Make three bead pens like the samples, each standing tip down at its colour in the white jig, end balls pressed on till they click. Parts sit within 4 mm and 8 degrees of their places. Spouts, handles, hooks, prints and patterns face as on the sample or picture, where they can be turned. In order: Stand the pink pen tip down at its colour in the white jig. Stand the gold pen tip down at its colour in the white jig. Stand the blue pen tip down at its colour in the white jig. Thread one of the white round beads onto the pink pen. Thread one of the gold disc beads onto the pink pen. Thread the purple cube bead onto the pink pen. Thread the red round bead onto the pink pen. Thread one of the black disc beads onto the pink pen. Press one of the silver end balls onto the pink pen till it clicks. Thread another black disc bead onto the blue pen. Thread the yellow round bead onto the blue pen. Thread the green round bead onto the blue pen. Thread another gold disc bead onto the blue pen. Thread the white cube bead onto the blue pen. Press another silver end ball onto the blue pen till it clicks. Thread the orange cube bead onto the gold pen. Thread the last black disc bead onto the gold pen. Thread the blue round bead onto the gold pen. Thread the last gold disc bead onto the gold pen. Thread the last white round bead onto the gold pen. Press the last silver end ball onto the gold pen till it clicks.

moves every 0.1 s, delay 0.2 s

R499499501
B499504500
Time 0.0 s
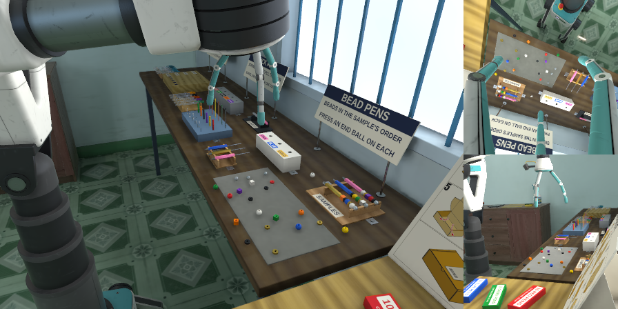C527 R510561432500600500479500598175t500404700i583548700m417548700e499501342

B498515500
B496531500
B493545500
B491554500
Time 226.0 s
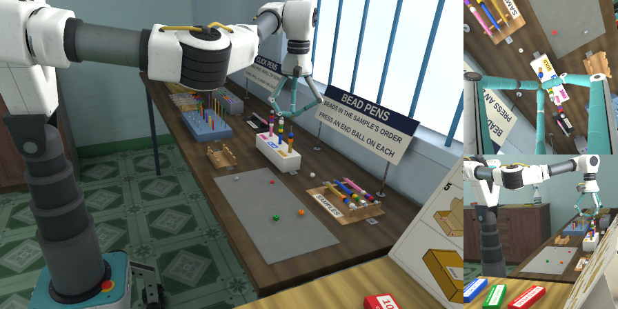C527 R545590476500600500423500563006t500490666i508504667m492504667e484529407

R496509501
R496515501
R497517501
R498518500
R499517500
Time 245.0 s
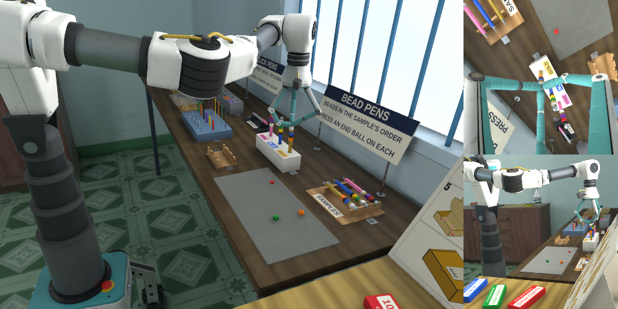C527 R545597476500600500423500563005t500494665i509506667m491505667e484533407

R500500500t500505497i492495495m508496495
R500502500t500502499i497498498m503498498
R500502500t500499500i501500500m499500500
Rt500499500i501501500m499501500
Rt500498500i502501500m498501500
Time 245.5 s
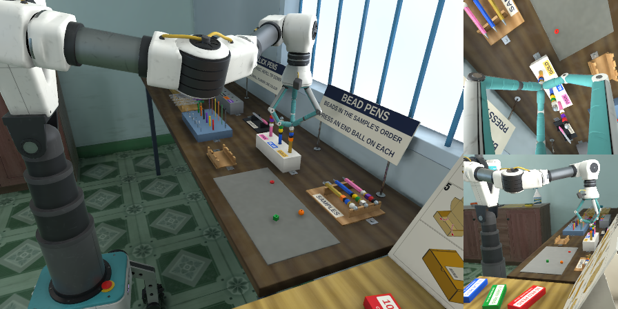C527 R545598476500600500423500563006t500494665i509506667m491505667e483533407

R499498500t500497500i502501500m498501500
R499493500t500493500i505502500m495503500e501493501
R498485500t500487501i509505500m491505500
R494473499t500484502i512507500m488507500
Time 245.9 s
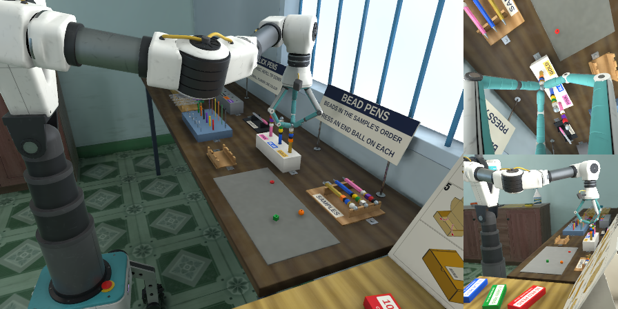C527 R545598476500600500423500563012t500491665i512507667m488507667e483533407

R487466497i508505500m492505500
R474466492t500494501i504502500
R460471486
R454477483e501492460
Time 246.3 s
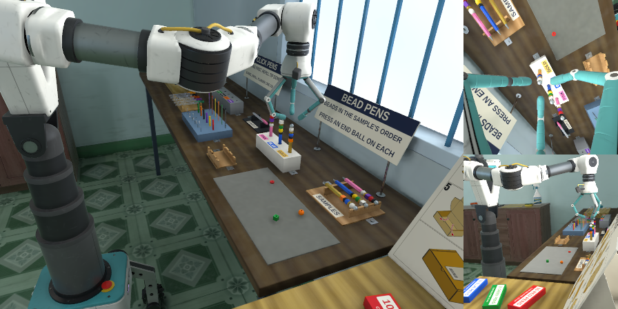C527 R543589475501600500423500563041t500474667i524514667m476514668e484529405

R456481484e500487462
R465485488e500487473
R474490492e499489480
R485495496e500492490
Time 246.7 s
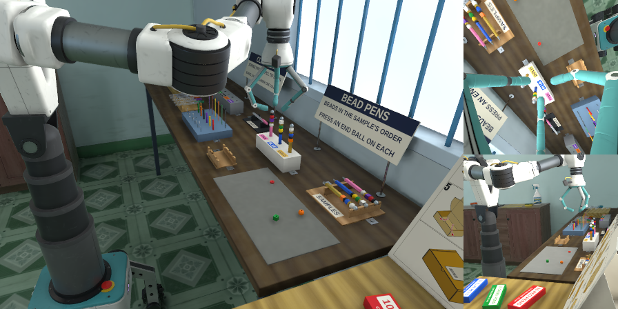C527 R529581470501600500423501563043t500472668i524514667m476514668e484527392

hold
hold
hold
hold
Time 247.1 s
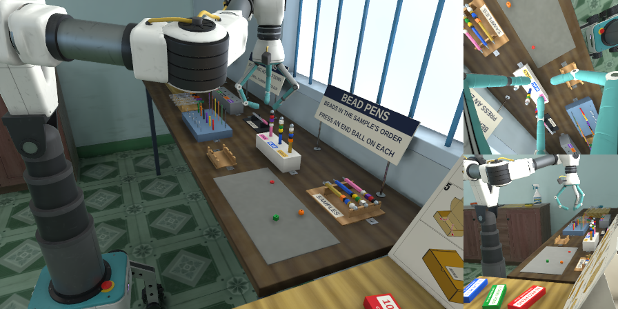C527 R524580468500600500423500563043t500472668i524514667m476514668e484523386

hold
hold
hold
hold
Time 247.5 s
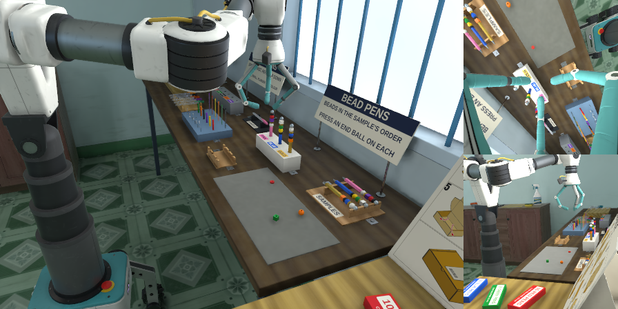C527 R524580468500600500423500563043t500472668i524514667m476514668e484523386

hold
hold
hold
hold
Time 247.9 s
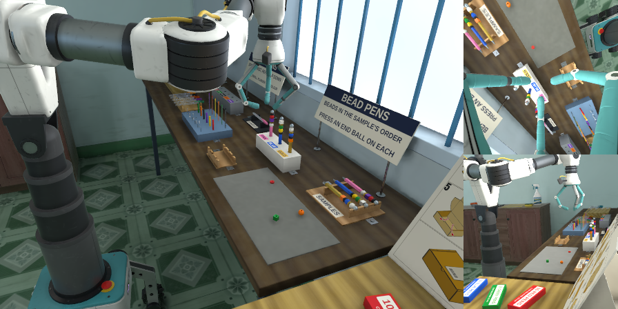C527 R524580468500600500423500563043t500472668i524514667m476514668e484523387

done
